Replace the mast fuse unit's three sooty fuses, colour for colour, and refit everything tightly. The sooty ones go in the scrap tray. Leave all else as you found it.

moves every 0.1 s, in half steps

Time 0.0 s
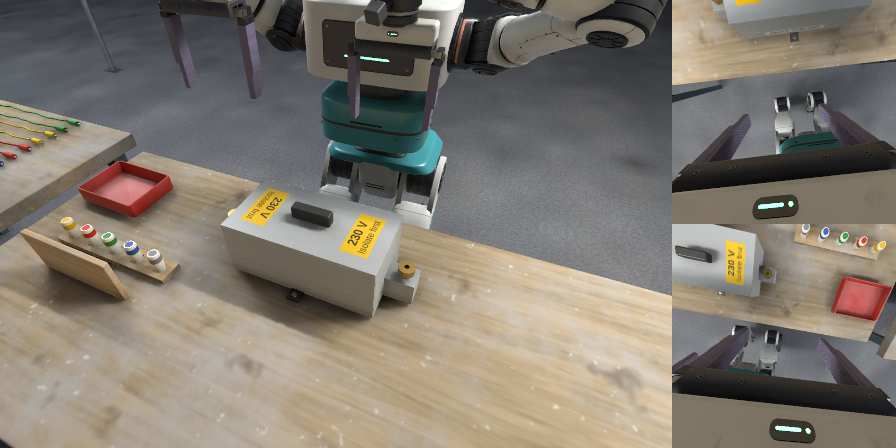C543 R446570417500600500408500538128e412516482 L523586415500600500407500538128e592532388

hold
R500494500 L500494500
R500480500e500482500 L500480500e500482500
R500464500e500464500 L500464500e500464500
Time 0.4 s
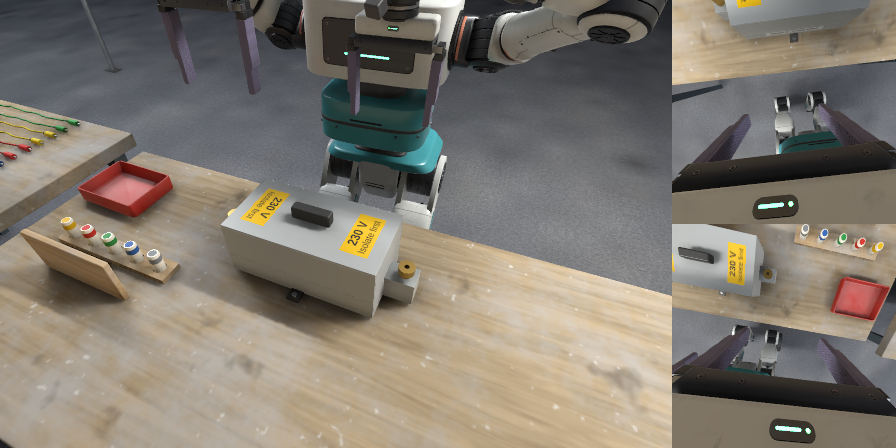C543 R446567417500600500408500538128e412515482 L523583415500600500407500538128e592531388

R500454500e502456499 L500454500e500454500
R500452500e502456499 L500452500e498456501
R500454500e502458499 L500454500e498458501
R500462500e500460500 L500462500e500460500
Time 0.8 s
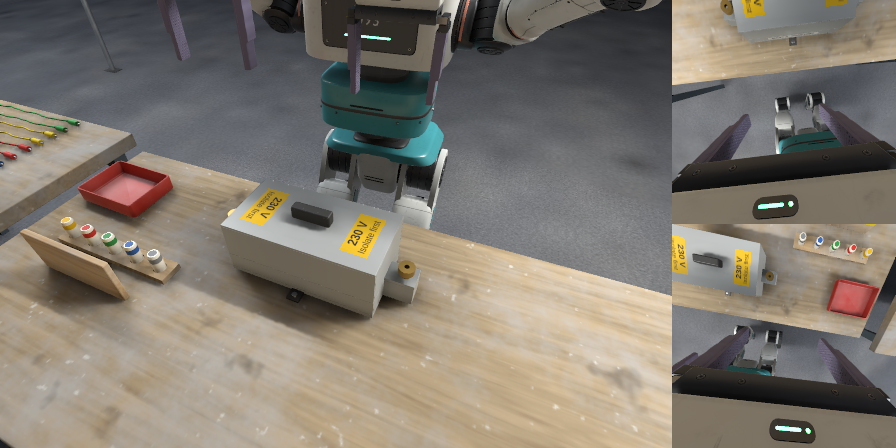C543 R446556417500600500408500538128e412505482 L523572415500600500407500538128e591521388

R500476500e497466500 L500476500e500466497
hold
hold
hold
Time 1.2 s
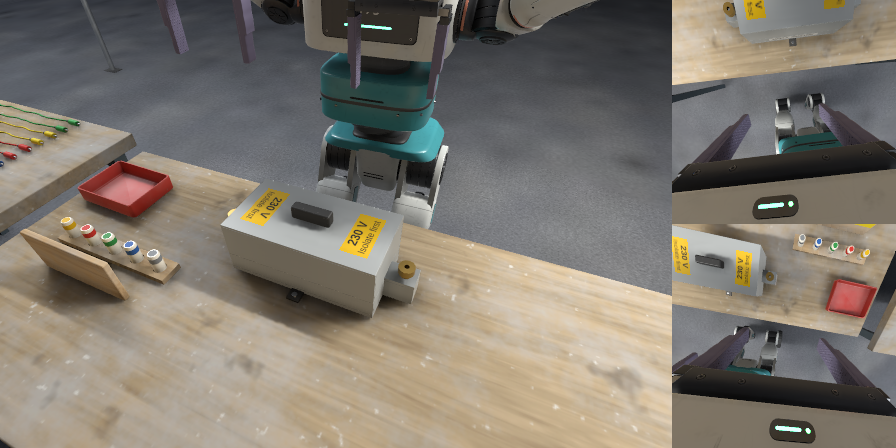C543 R446555417500600500408500538128e412501482 L523571415500600500407500538128e592517388

hold
hold
B500500504
R500500500 B500500517
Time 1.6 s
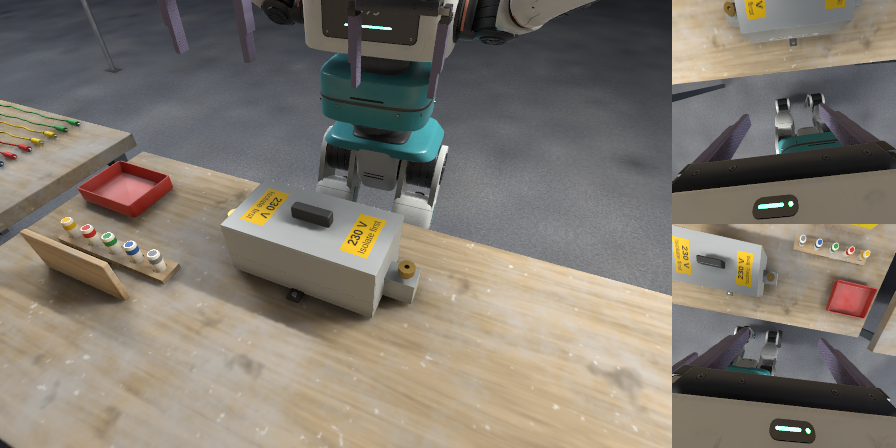C543 R446555417500600500407500538128e412501482 L523571415500600500407500537128e592517388

B500500535
R503500497 B500500550
L503500500 B500500557
B500500555
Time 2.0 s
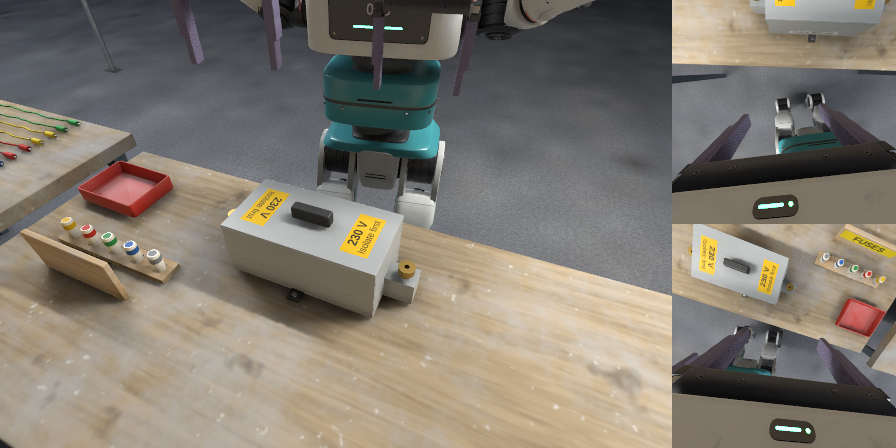C543 R459555405500600500403500523128e414501466 L535571415500600500403500522128e605517398

L500500500 B500500544
B500500527
R498500501 B503500510
R496500502 B513500500
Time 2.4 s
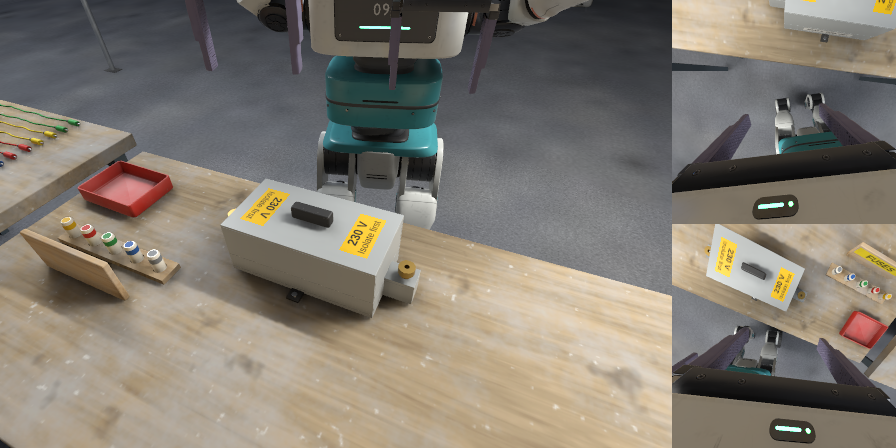C543 R465554400500600500401500516128e417501455 L540570415500600500401500515128e614517405

L497500499 B529500498
B543500499
B549500501
B547500501
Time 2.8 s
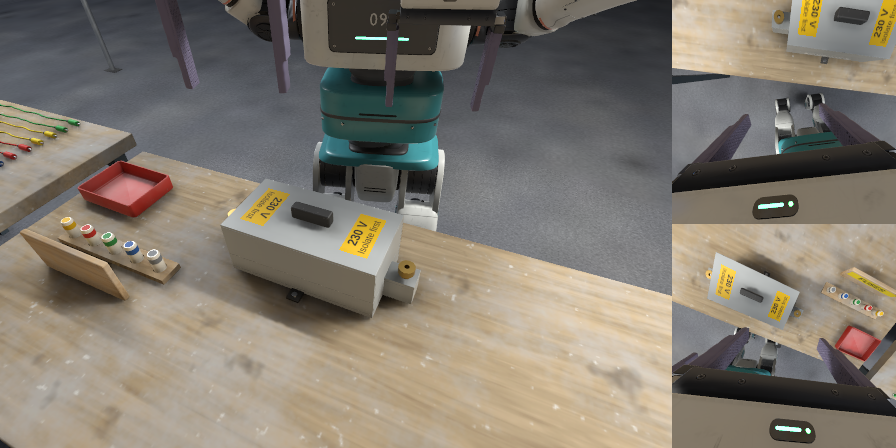C543 R462555381500600500401500516128e414501440 L537571396500600500401500516128e611517389

B536500500
B520500500
B505500496
B498500483
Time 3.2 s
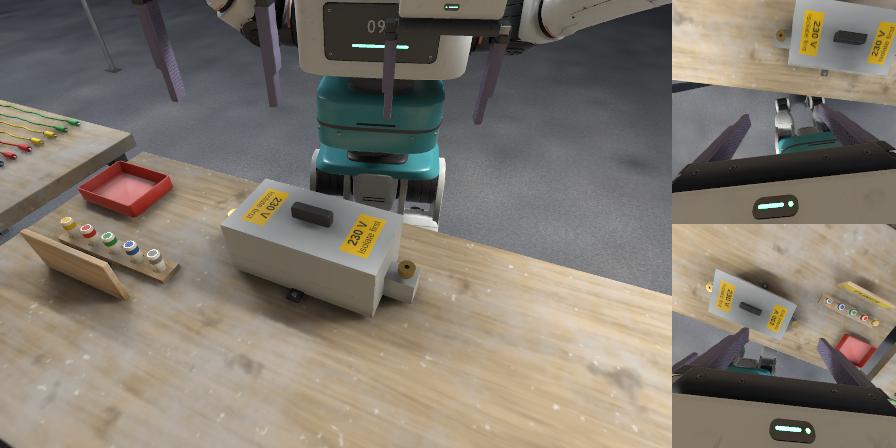C543 R460555374500600501401500517128e412501429 L535571389500600500401500517128e609517378

B498500466
B500500450
R496502498 B500500441
R497500502 L497500499 B500500437
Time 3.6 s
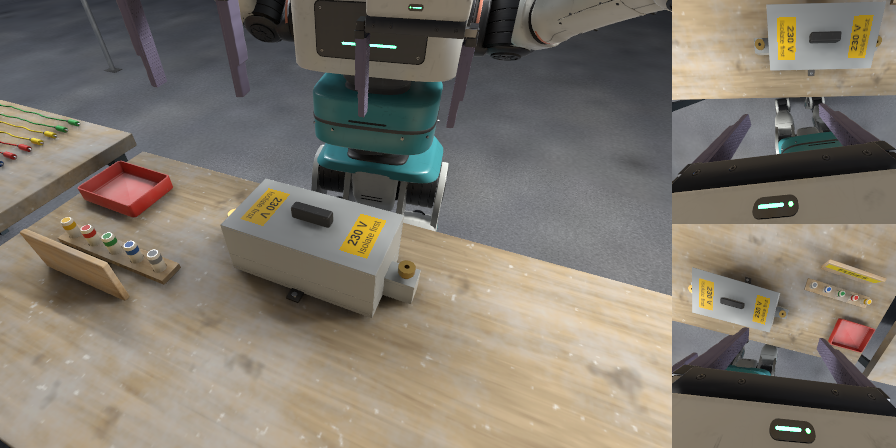C543 R447555385500600500405500532128e409501446 L523571388500600500405500532128e596517368

B500500440
L500500500 B501500449
R502500499 B501500463
R503500497 B500500481
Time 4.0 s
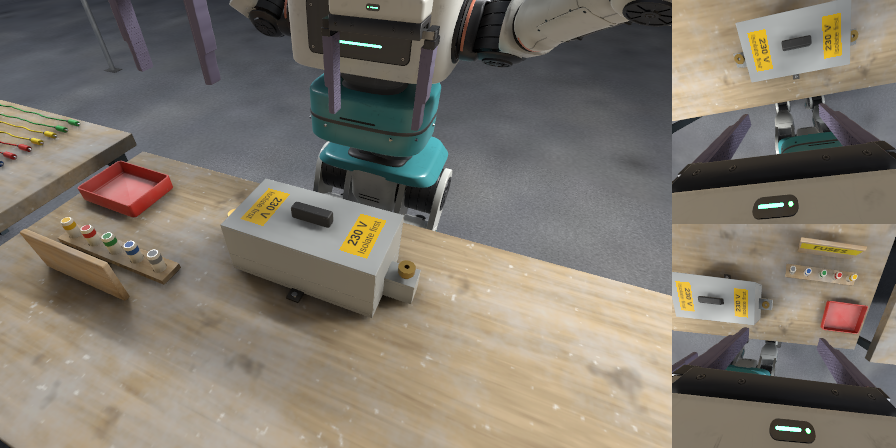C543 R436555397500600500411500545128e407501464 L512571389500600500410500545128e580517357

L503500500
hold
R501500499
hold
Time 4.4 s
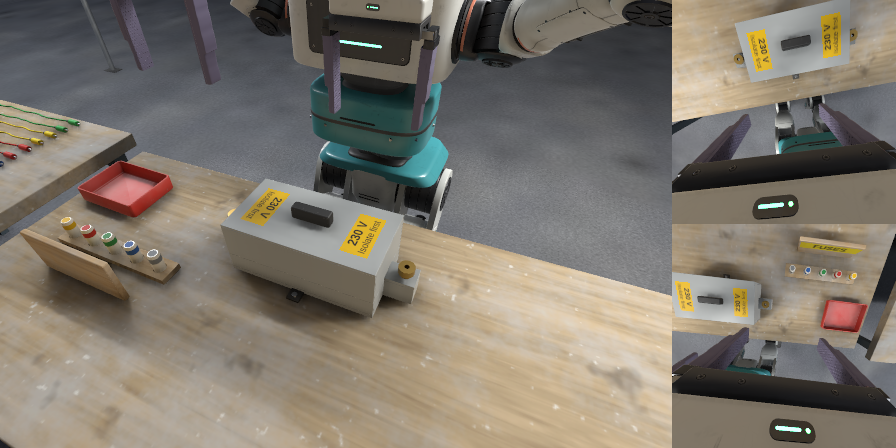C543 R437555397500600500411500545128e407501465 L513571389500600500410500545128e579517357

hold
hold
E503503
E519519
E541542
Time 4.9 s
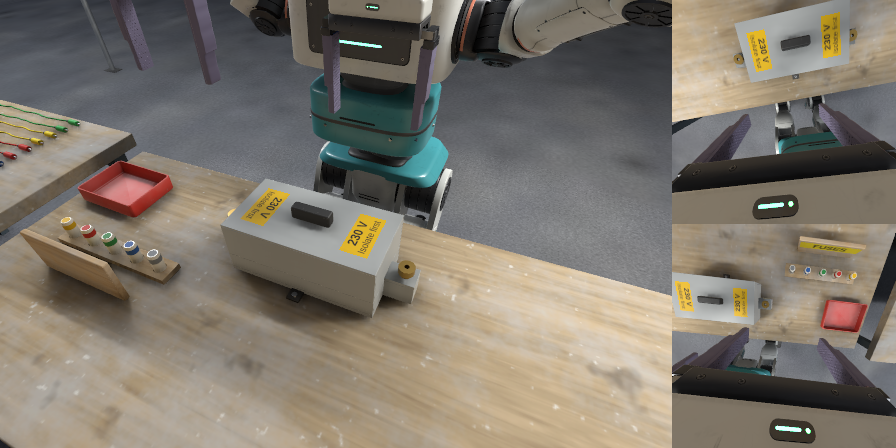C543 R436555397500600500411500545128e407501465 L513571389500600500410500545128e579517357

E557559
E552554
hold
hold
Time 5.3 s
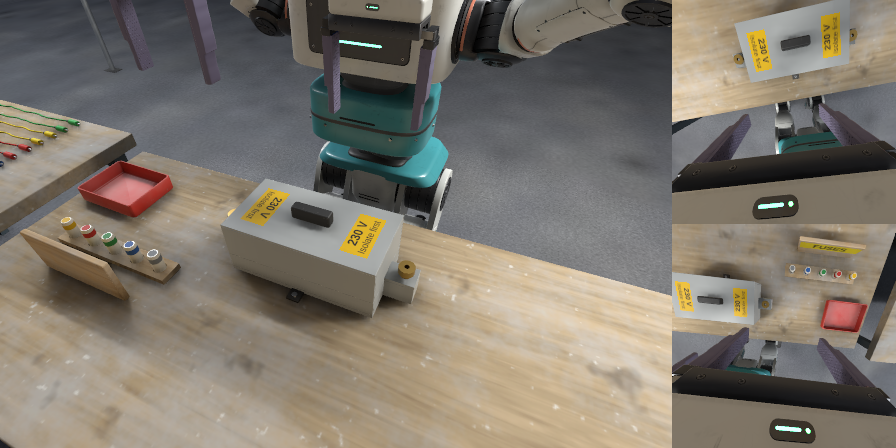C543 R436555397500600500411500545128e407501465 L513571389500600500410500545128e579517357

hold
hold
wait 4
R499502498500504500500
R501508497500510500500
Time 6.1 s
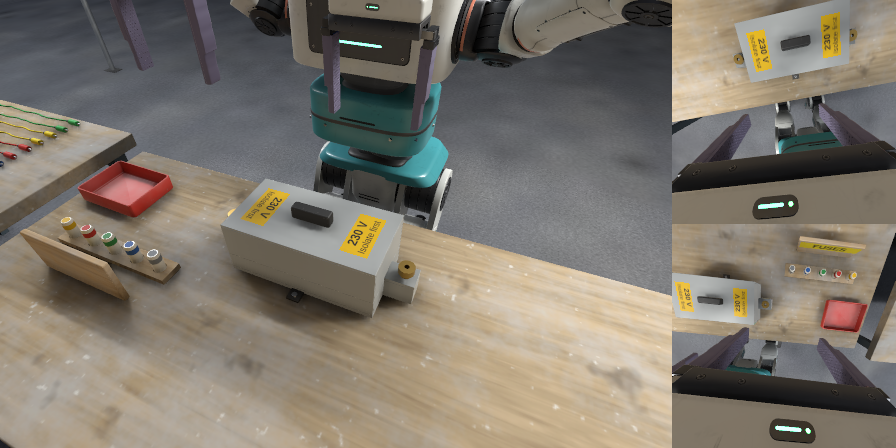C543 R436555397500600500411500546128e407501465 L513571389500600500410500545128e579517357

R501514495501516502500e497508490
R502518492501522502500e495512484
R500522488501528502500e494512482
R502526487501534502500e494514478
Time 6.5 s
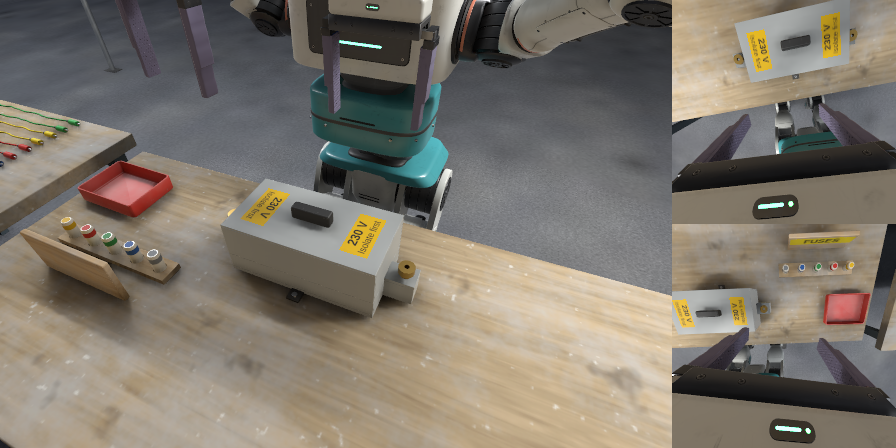C543 R437559395499600501420499560128e406503462 L513571389500600500410500545128e579517357

R504532486501540502500e493518476
R504536484500544504500e492522474
R506538483500548504500e493524472
R508542482499552503500e491526473
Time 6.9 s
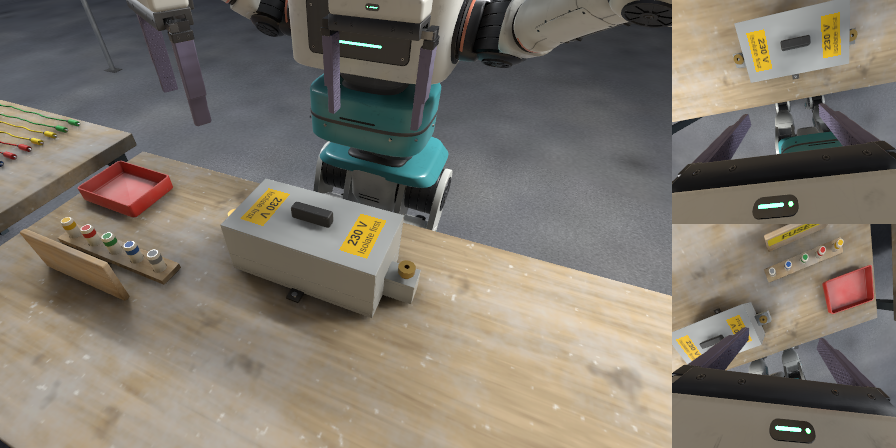C543 R438565392497600502440496580128e405507456 L513571389500600500410500545128e579517357

R510544481498556501500e491528473
R511546482498558501500e491532473
R513546483497558502500e491534473
R514546485497558502500e491536473
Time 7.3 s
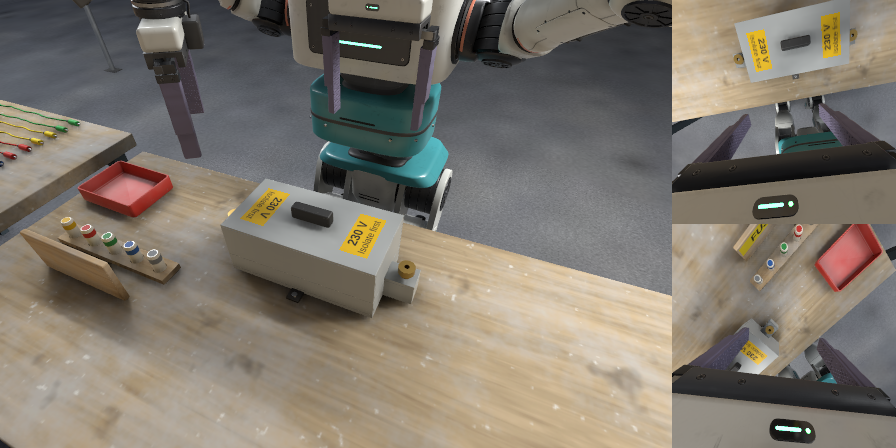C543 R440576388496600503484497599128e403514450 L513571389500600500410500545128e579517357

R516546484498558501500e493536472
R517544486497558499500e495534475
R517542486497556499500e494536478
R516540488497552499500e493536481
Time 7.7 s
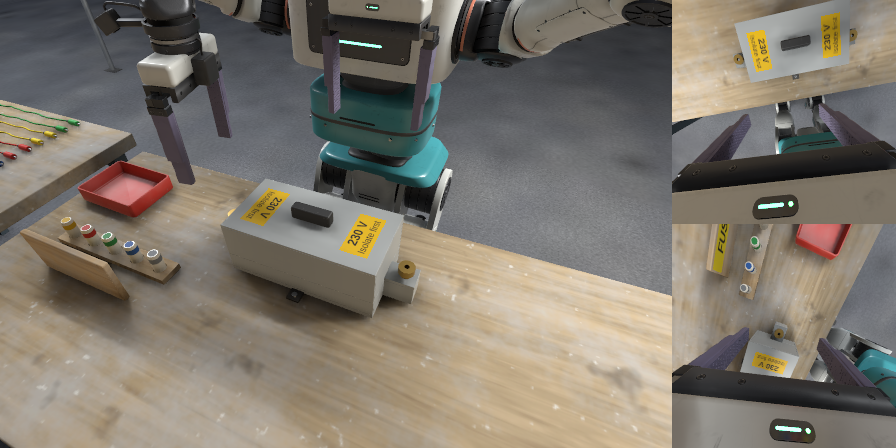C543 R444586385497600502527498596128e402522444 L513571389500600500411500545128e579517357

R517538490496550498500e495532484
R517534490496546498500e496530486
R516528491496540498500e497528488
R513524495497534499500e498524489
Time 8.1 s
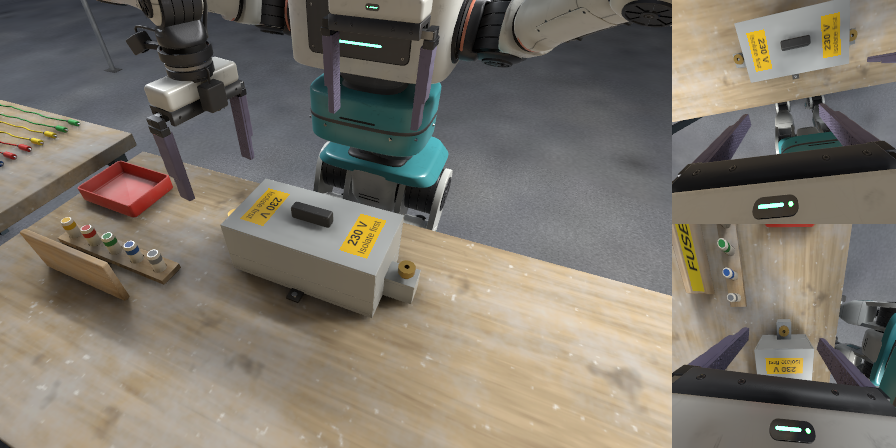C543 R447593383499600501556500583128e401528441 L513571389500600500410500545128e579517357

R511520496499528498500e498520492
R510514497499522498500e499516494
R505510497499514498500e498512497
R503506498499508498500
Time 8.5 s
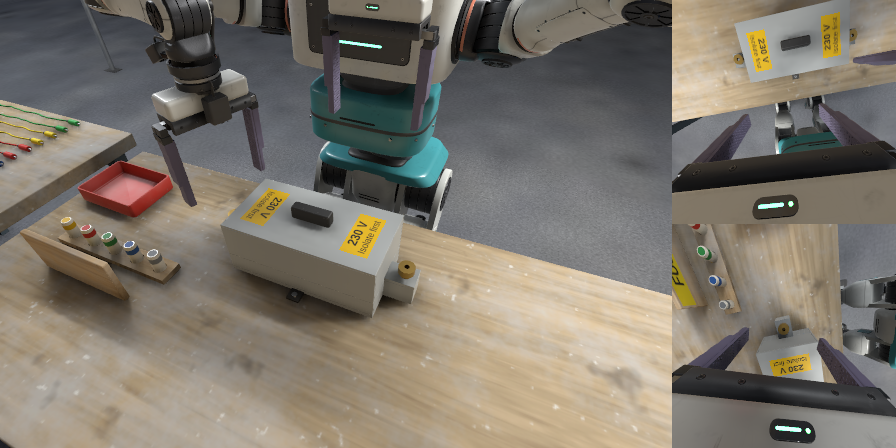C543 R449597382500600500571500570128e401532439 L513571389500600500410500545128e579517357

hold
R500500500500500500500
hold
hold
R500500500500500500460 L506512478500480500460
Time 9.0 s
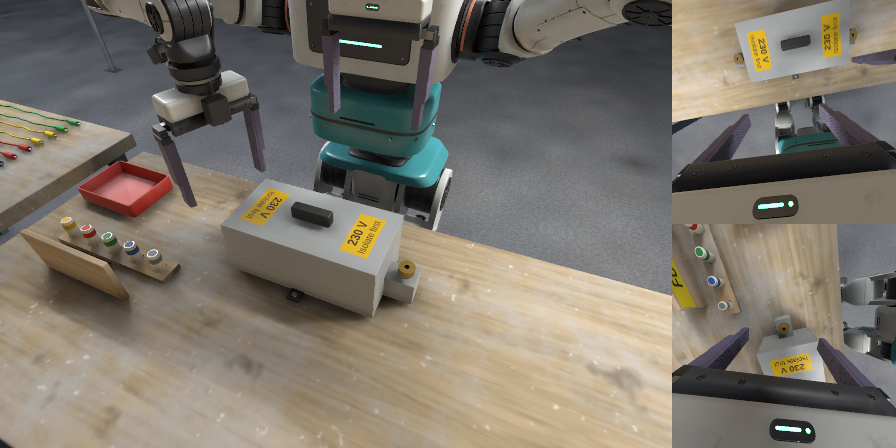C543 R449597382500600500572500569128e401532439 L513571389500600500410500543128e579517357

R500500500500498500460 L513528451500458500460
R500500500500498500460 L522544423500436500460
L527554403500420500500
R500500500500500500460 L531560394500412500460e558534501
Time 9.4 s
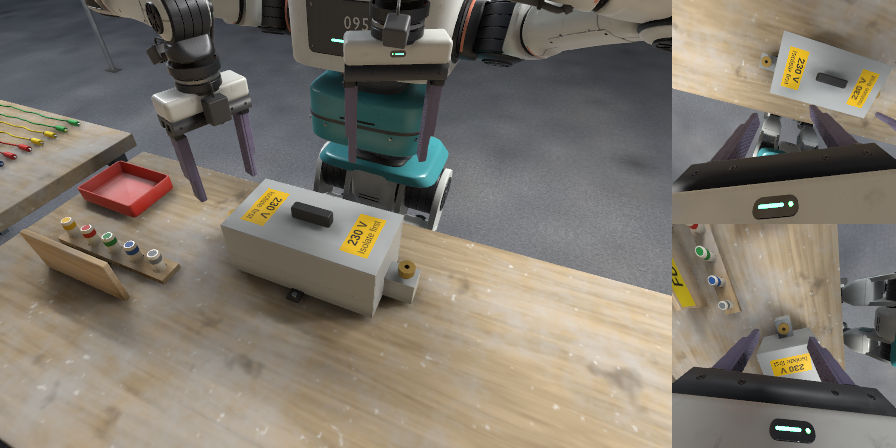C543 R449597382500600500572500570079e401532439 L518581371500600501400500492088e589523356

R500500500500500500460 L531562394497412499460e553530504
R500500500500500500467 L527562403497418499460e539528503
R500500500 L524560417497428499462
L518546439497448499500
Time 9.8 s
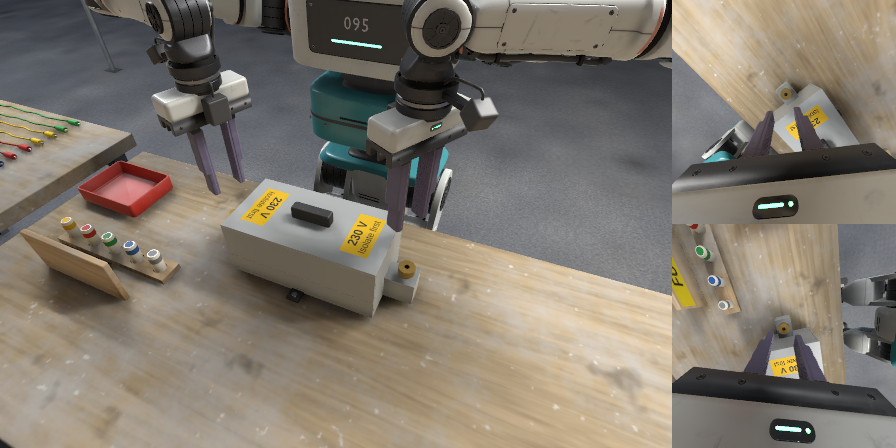C543 R449597382500600500572500570038e401532439 L524594351500600501421501439038e598530356

L510532462498468501500
L503514482498486501500
L501504495
hold
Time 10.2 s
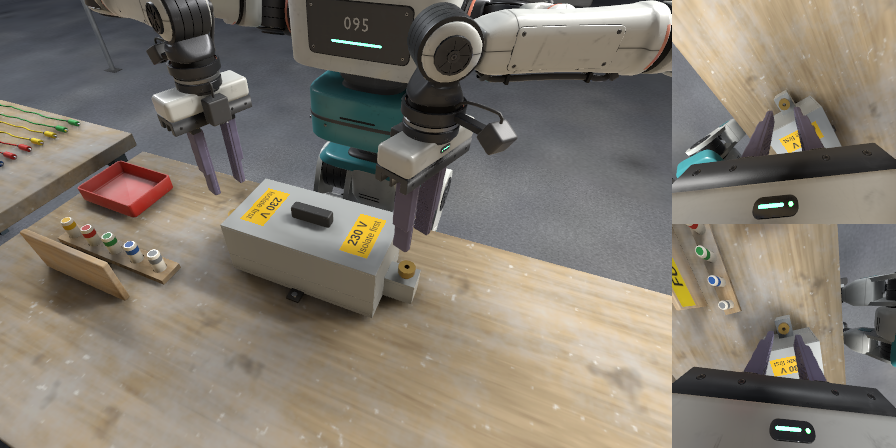C543 R449597382500600500572500570038e401532439 L525597348500600500428500431038e599532356

hold
L500498500500500500500
hold
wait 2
R500518500501502502500 L497518499
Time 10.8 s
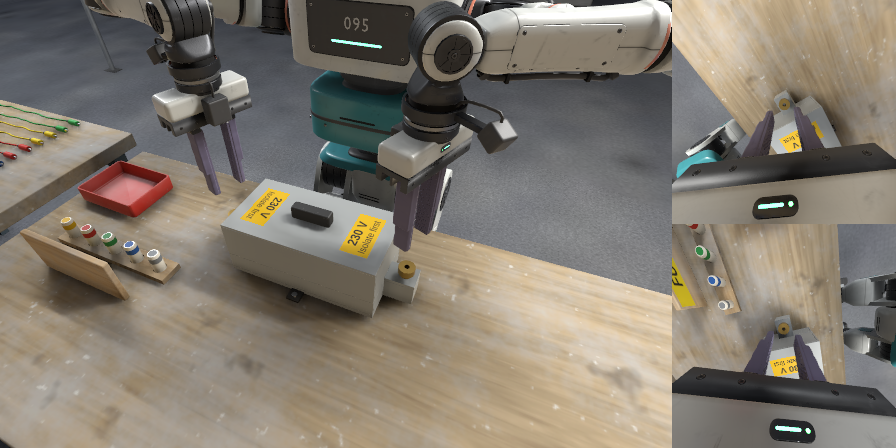C543 R449597382500600500572500569038e401532439 L525597348500600500428500431038e599532356

R502538499 L497538499
R501554497 L499556498
R499560498 L502562499
R500554500 L501554502
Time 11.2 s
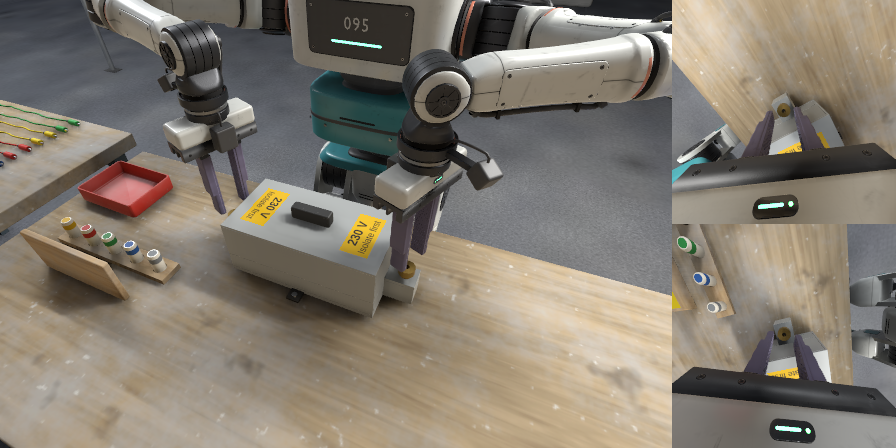C543 R450608381499600501572500569038e401537438 L525608347500600500428500431038e599537355

R501542502 L500540500
R500530500 L500530500
R500520500 L500522500
R500510500 L500510500
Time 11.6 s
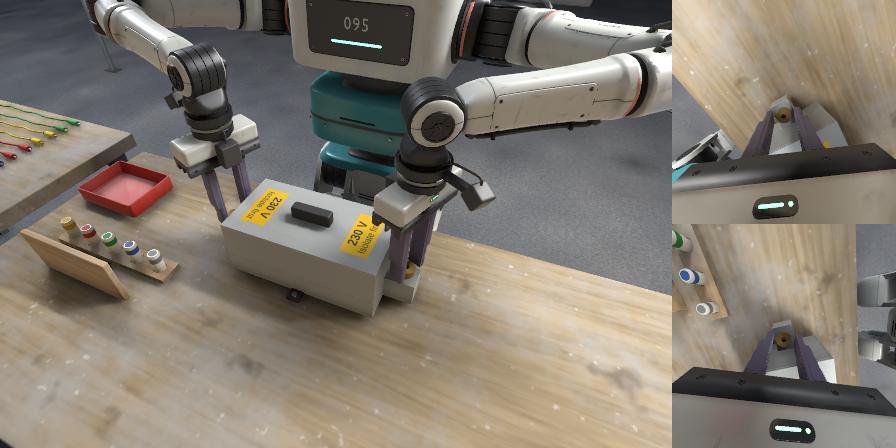C543 R450615381499600500572500569038e400541437 L525615347500600500428500431038e599540354

L500502500
hold
R500500500500500500462 L500500500500500500462
hold
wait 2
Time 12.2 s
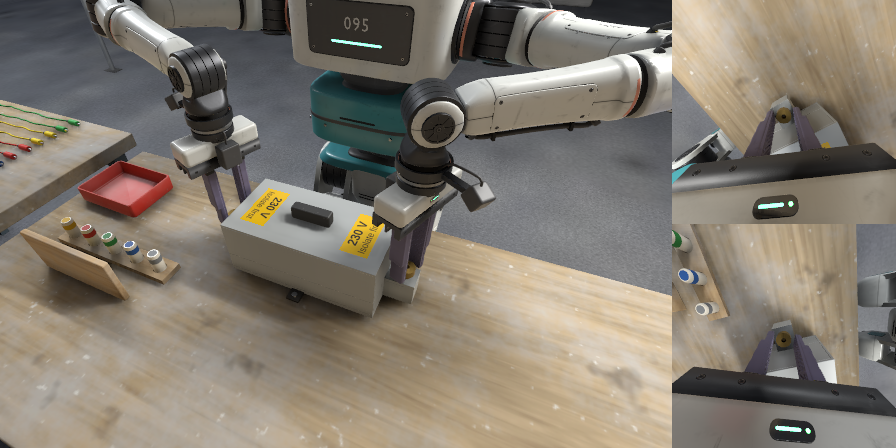C543 R450615381499600500573500569027e400541437 L525616347500600500428500431026e599540354

hold
hold
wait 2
R500500500500454500500 L499500498500454500500e498490501
R500500500500408500500 L499500498500408500500
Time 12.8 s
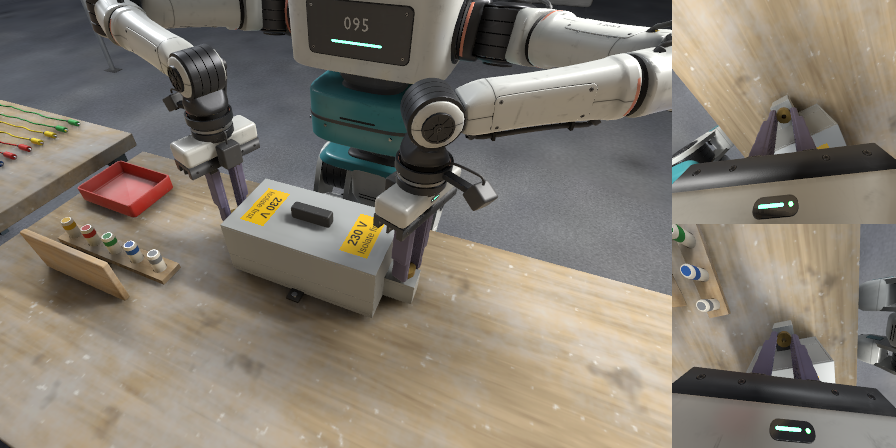C543 R450615381499600500563500578025e400541437 L525616347500600500437500422025e599539354

R500500500500392500500 L499500498499392498500
R500500500499400498500e498500504 L500500500500398500500
R500500500494438490500 L500500500506436510500
R500500500489474481500 L498500501509470520500
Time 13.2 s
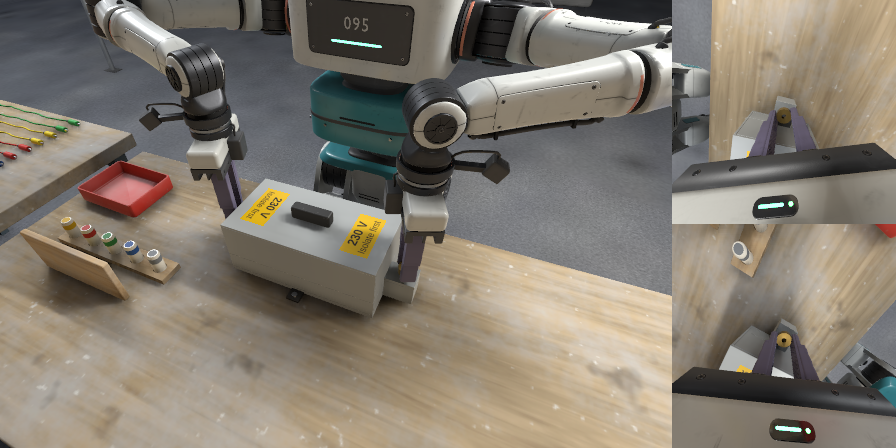C543 R450615381503600499501501600025e399542439 L525615347497600501500501400025e601539355

R500500500489468485500 L498500501511454515500
R500500500491444496500 L498500501511420503500
R500500500492432502500 L500500500512402497500e501492502
R500500500490430503500 L500500500514400496500
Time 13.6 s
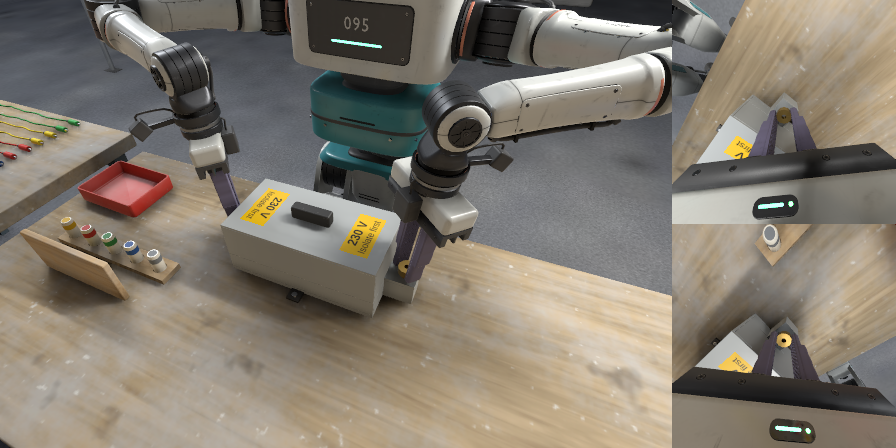C543 R450615381509599497465506594025e397545442 L525615347491600503549507413025e605540357

R500500500489430502500 L498500501514398496500
R500500500489430502500 L498500501512398497500
R499500498489430502500 L498500501512398500500e505492504
R499500498489430502500 L498500501512398500500
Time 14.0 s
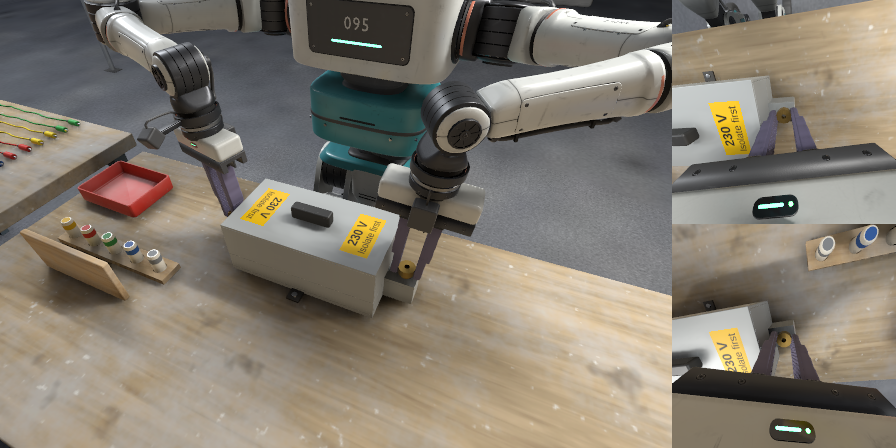C543 R450615381509600496423509563026e396546443 L525615347491600504596510472026e604538357

R499500498491432501500 L498500501512400497500
R502500499491432501500e499496503 L498500501512400497500
R502500499491430501500 L498500501511398498500
R502500499489430502500 L498500501508398498500
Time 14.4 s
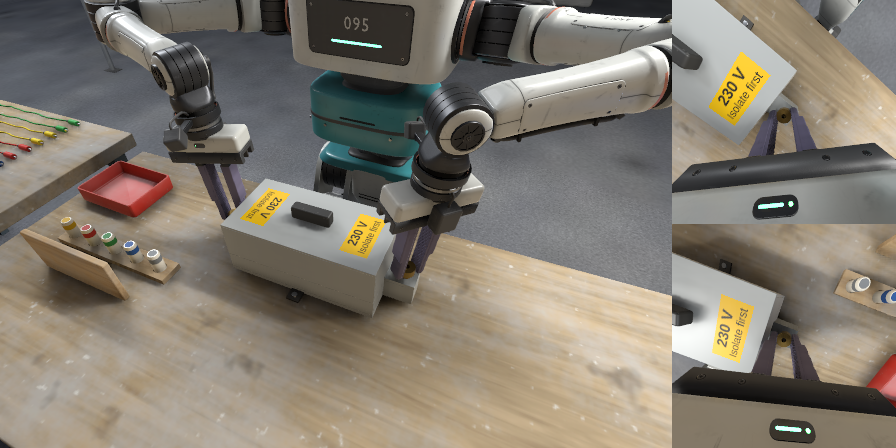C543 R450615381509599496402510515026e396546443 L525615347490599505588506547025e604537357

R502500499491430501500 L498500501510400497500e499488503
R502500499492430502500 L498500501510400497500
R502500499494430501500 L498500501511400496500
R502500499494436501510 L498498501511406496510
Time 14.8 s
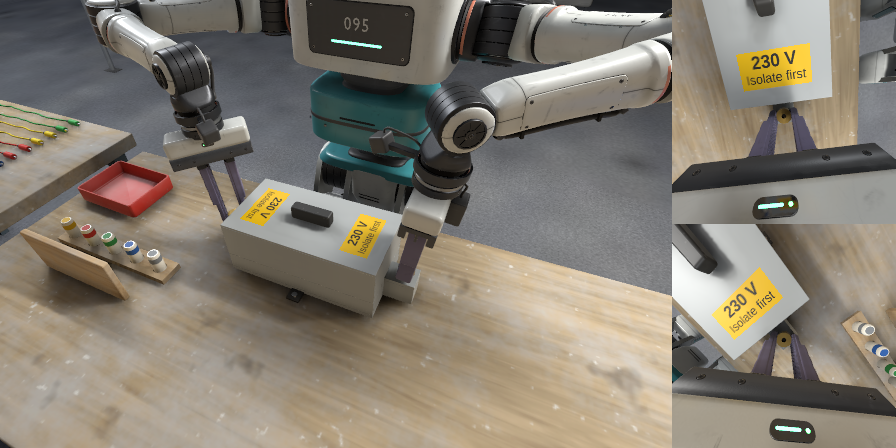C543 R450615381509599495405507469025e396547443 L525615347490599504540501592025e605536358

R502500499496460500509 L498498501508440498509
hold
R502500499499498498500
hold
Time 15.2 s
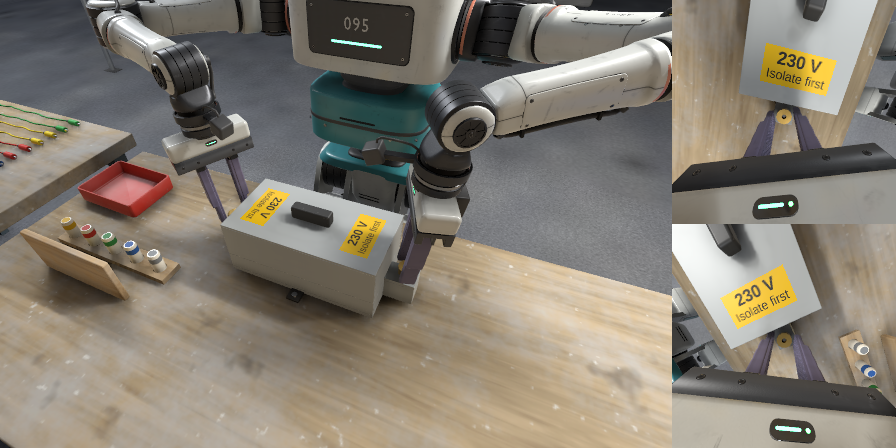C543 R450615381510599495416506446034e396547443 L524615348489599504505497600034e604535358

L500502500502500499500
hold
hold
hold
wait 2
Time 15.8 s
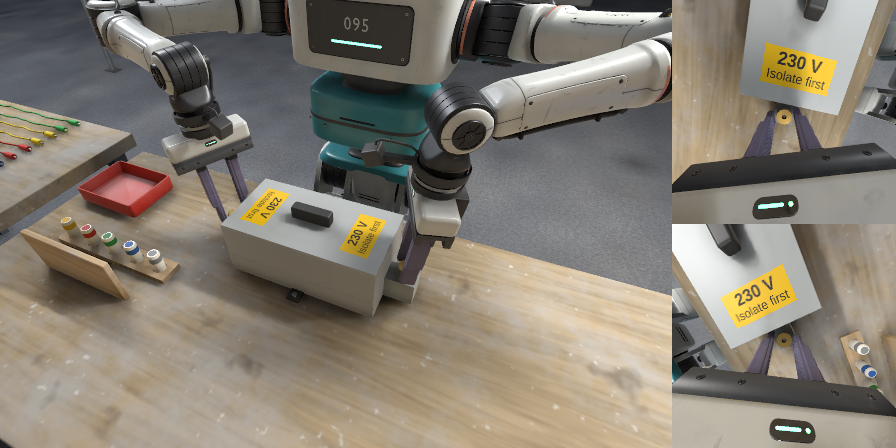C543 R450615381510599495416506447034e396548443 L524615348490599505505496600034e604535357

R498484501 L502484499
R497472502500508500500 L503472498500508500500
R497478502503544498500 L502478499495544503500
R498492501509582495500e502490499 L502492499490582503500
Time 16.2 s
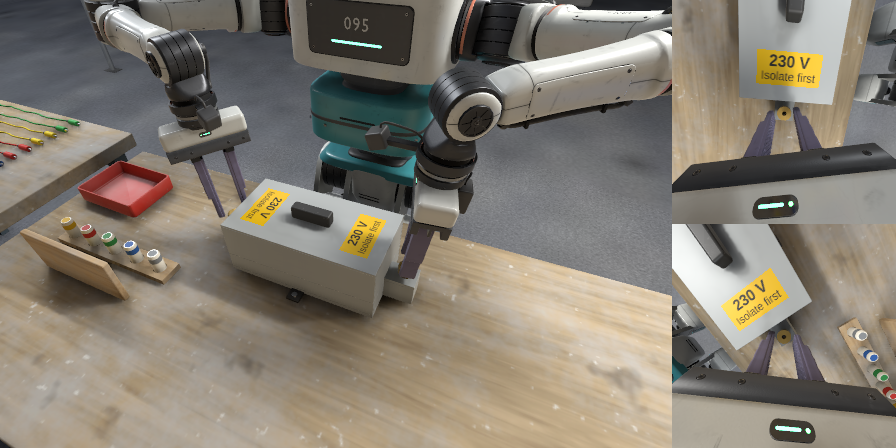C543 R449611382510599495406508467034e396546444 L525611347489599504528499596034e605535358

R499498498511600496500e500490500 L500500500490600503500
R502500499511604496500 L500500500491604505500
R500502500510604494500 L500500500490606506500e500504500
R500500500510604494500e499492503 L500500500489604504500
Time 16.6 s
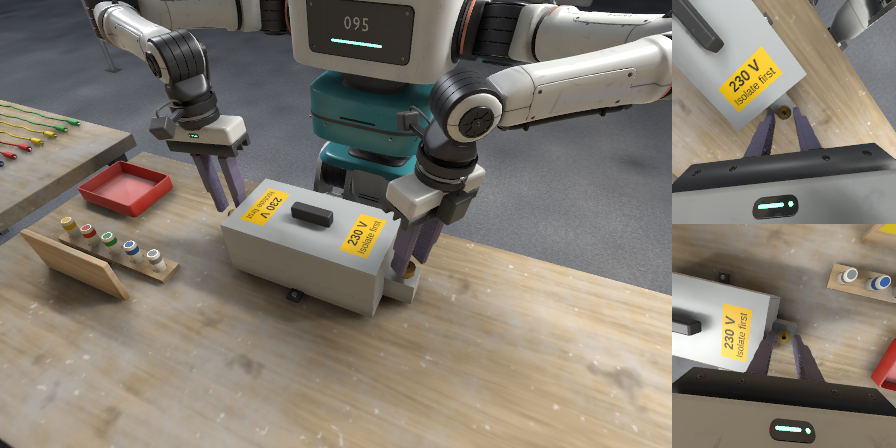C543 R449611381510599495411511544034e396544444 L525611347490599505587507548034e605536358

R500500500510604494500 L498500501489604504500
R500500500510604494500 L500502500491604505500
R500500500511604496500e502488499 L502500499491604505500
R500500500511604496500 L500500500490604506500
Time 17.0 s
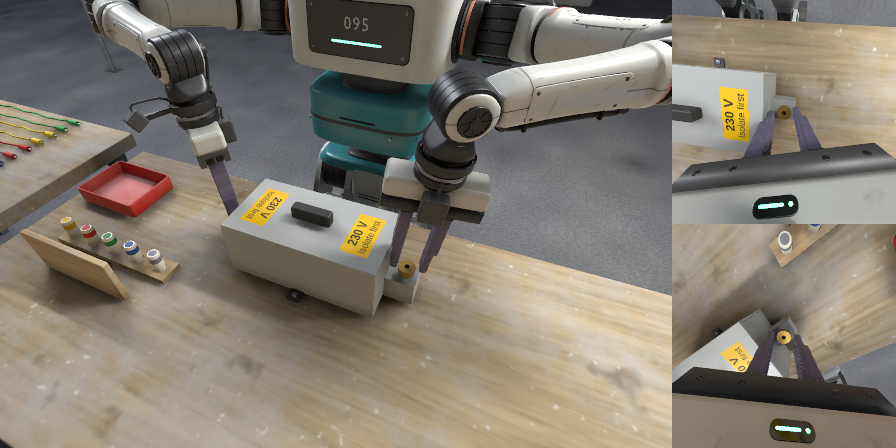C543 R449611382510599496459508591034e396542444 L525611347490599505598511481034e605538357

R500500500510606494500 L500500500490604506500
R500500500510606494500 L500500500489604504500e500500500
R500500500511604496500 L500500500489604504500
R500500500510604497500e503486498 L500500500490606506500
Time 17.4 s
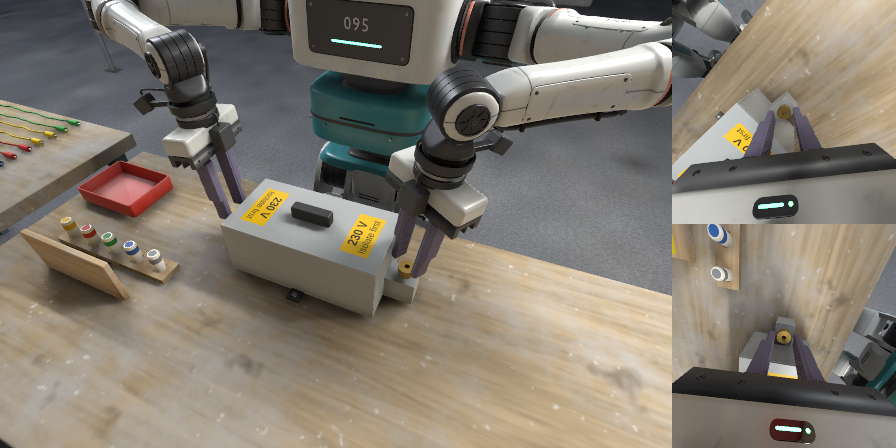C543 R449611382510599496546499589034e396541443 L525611347490599504546508412034e605539357

R500500500509604495500 L500500500491604505500
R500500500510604494500 L500500500490604503500
R500500500510604494500 L500500500489604504500
R500500500511604496500e503486501 L500500500490604506500e503502501
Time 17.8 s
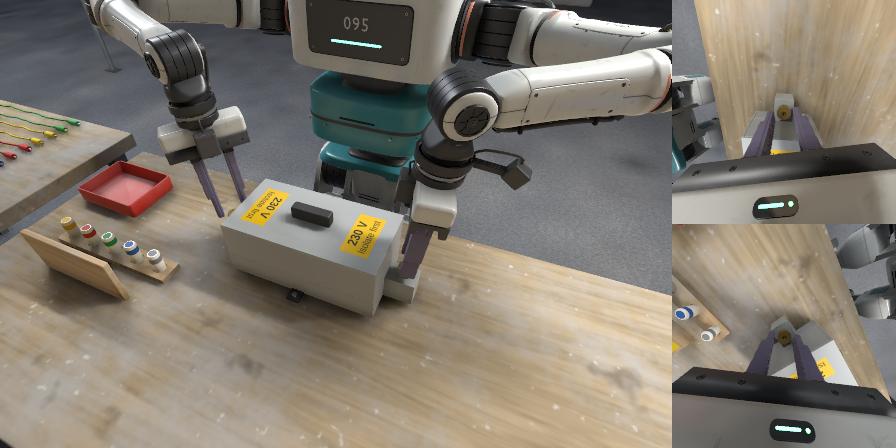C543 R449611382510599496595492530034e397539444 L525611347490599504470501405034e605541357

R501500502511604496500 L500500500491604505500
R500500500510604497500 L500500500490604503500
R500500500509604495500 L500500500489604504500
R500500500510604494500 L500500500490606506500e503502501
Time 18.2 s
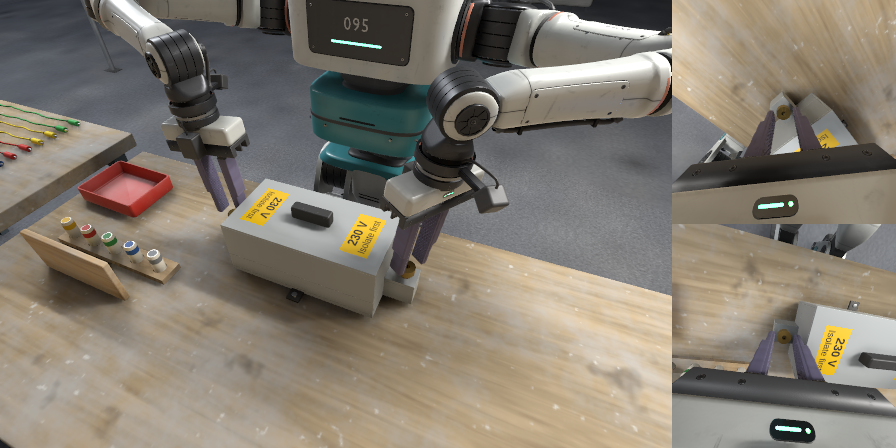C543 R449611382510599495588489453034e397537444 L525611347490599504411493455034e605542357

R500500500510604494500 L500500500491606505500
R500500500511604496500e504482500 L500500500490604503500
R500500500511604496500 L500500500489604504500
R501498497511604496500 L500500500490604506500
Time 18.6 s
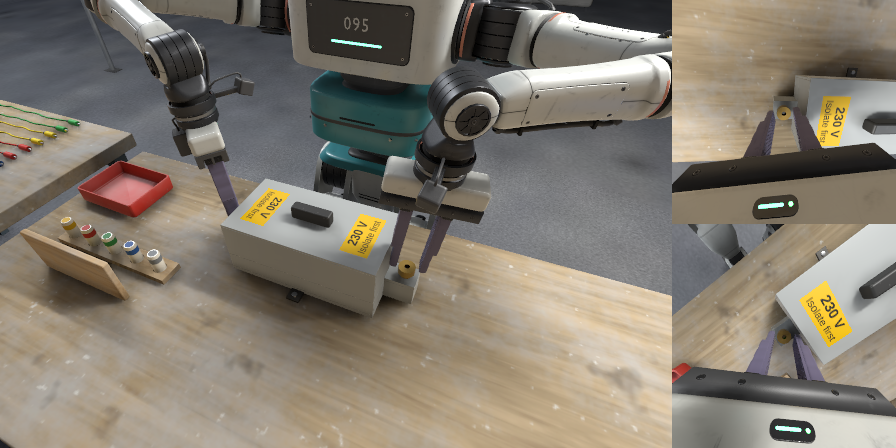C543 R449611382510599496528493404034e398534444 L525611347490599504406489532034e606543357

R500500500510606494500 L500500500491604505500e500500500
R500500500509606495500 L500500500490604503500
R500500500511604496500 L498500501489604504500
R500502500511596496500 L500504500490598506500
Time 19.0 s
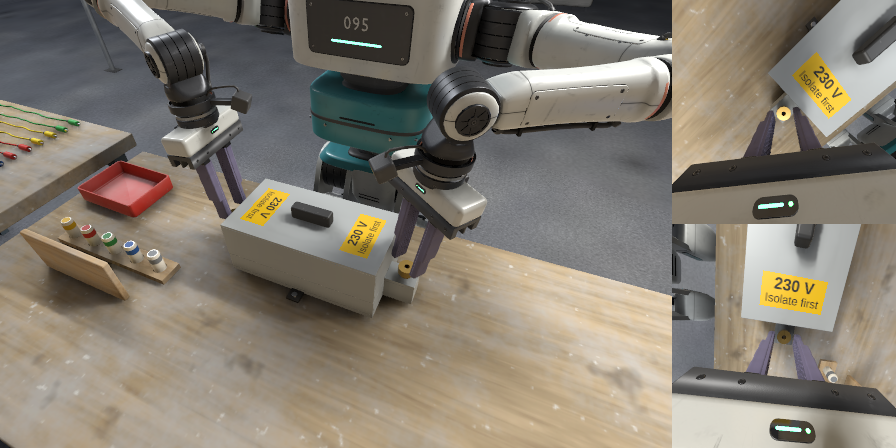C543 R449611381510599496452501412034e398531444 L525611347490599504456492589034e606544357

R502516499505560497500 L500516500495560503500
R504526500502522499500 L497526502498522501500
R502520499 L497520502
R500508500
